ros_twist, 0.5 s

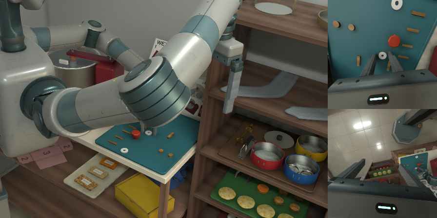R 400 -452 495, 0 0 -100, 0 100 0, 128. L 579 38 16, 1 0 -100, -65 76 0, 44. Base. Camera -260 -1080 1012, 54 66 -53, 80 -60 7

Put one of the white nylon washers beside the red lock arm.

right_twist: {linear: {x: 0.000, y: 0.000, z: 0.000}, angular: {x: 0.00, y: 0.00, z: 0.00}}
right_gripper: {position: 0.128}
left_twist: {linear: {x: -0.001, y: 0.001, z: 0.006}, angular: {x: -0.01, y: 0.02, z: 0.00}}
left_gripper: {position: 0.014}
cmd_vel: {linear: {x: 0.000, y: 0.000}, angular: {z: 0.000}}
